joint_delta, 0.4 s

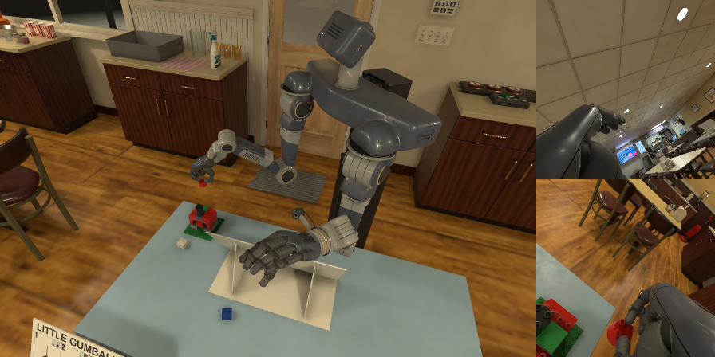R joints 0 10 4 114 -20 -91 26, 451 -282 168, 0 0 -100, 80 -60 0, 8, tips 18 31 107, 18 62 108, 7 45 65, -10 42 57, -21 41 52. L joints 24 6 17 130 43 -39 -31, 467 389 448, 89 24 -37, -36 -9 -93, 96, tips 15 12 123, 21 -106 124, 4 -106 125, -13 -107 122, -28 -104 102. Torso joints 590. Base. Camera 592 721 955, -32 -72 -61, -92 38 3

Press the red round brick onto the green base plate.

R479472486372471630602492t501504499i501496498m500500500r500500499l500500500 B500500500
